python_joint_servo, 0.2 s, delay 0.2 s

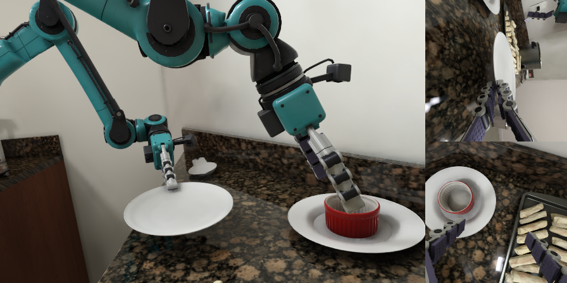R joints 18 47 122 -1 65 2, 743 -407 1052, 40 -14 -91, -33 -94 0, 110. L joints -4 60 159 67 88 1, 548 -94 992, -3 -92 -39, -1 -39 92, 6. Torso joints 273. Camera 466 -754 1230, 27 94 -22, 95 -29 -10
right.servo_j([0.307, 0.825, 2.128, -0.010, 1.133, 0.034])
right.gripper.move(0.110)
left.servo_j([-0.070, 1.040, 2.774, 1.173, 1.533, 0.011])
left.gripper.move(0.006)
torso.move(0.273)

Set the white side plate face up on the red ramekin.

left.servo_j([-0.086, 1.052, 2.739, 1.199, 1.471, 0.037])
left.gripper.move(0.000)
